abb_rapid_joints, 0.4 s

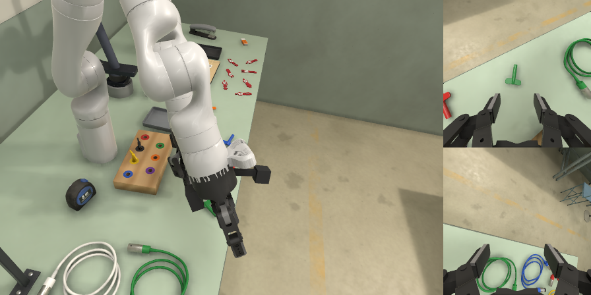R joints -23 19 20 114 -27 17 82, 480 -659 211, 42 -32 -85, 21 -88 44, 85. L joints 69 69 -7 35 20 51 134, 376 -440 91, 30 -36 -89, -57 -81 13, 56. Camera 442 -947 717, -2 71 -71, 99 11 9
T_ROB_R: MoveAbsJ [-23.0,19.3,20.0,113.9,-27.1,17.4,81.7], vmax, fine, tool0;
T_ROB_R: g_MoveTo 85.3;
T_ROB_L: MoveAbsJ [69.3,68.9,-6.8,35.0,19.9,51.4,134.2], vmax, fine, tool0;
T_ROB_L: g_MoveTo 56.0;

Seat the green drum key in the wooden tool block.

T_ROB_L: MoveAbsJ [73.1,69.2,0.6,41.3,28.3,38.6,132.2], vmax, fine, tool0;
